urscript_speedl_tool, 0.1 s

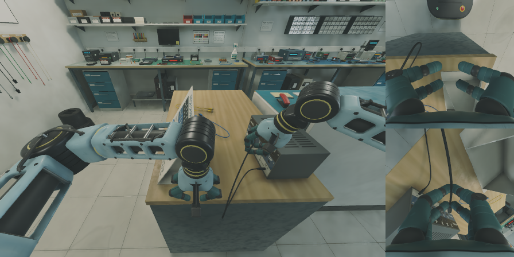R 205 322 324, -23 92 33, -76 -38 53, 0, tips 19 -3 132, 19 8 132, -19 9 130, -19 -8 130. L 6 381 192, 0 100 6, -100 0 2, 23, tips 19 20 109, 19 -19 109, -19 -19 109, -19 19 109. Base. Camera 1352, 0 60 80, 100 0 0

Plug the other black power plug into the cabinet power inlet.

speedl(in_tool([-0.061, 0.064, 0.021, 0.38, -0.26, 0.55]), a=5) # right
rq_move(255) # right
set_thumb([0.000, 0.000, 0.000]) # right
set_index([0.000, 0.000, 0.000]) # right
set_middle([0.000, 0.000, 0.000]) # right
set_ring([0.000, 0.000, 0.000]) # right
speedl(in_tool([0.000, 0.000, 0.000, 0.00, 0.00, 0.00]), a=5) # left
rq_move(202) # left
set_thumb([0.000, 0.000, 0.000]) # left
set_index([0.000, 0.000, 0.000]) # left
set_middle([0.000, 0.000, 0.000]) # left
set_ring([0.000, 0.000, 0.000]) # left
set_base([0.000, 0.000, 0.00])
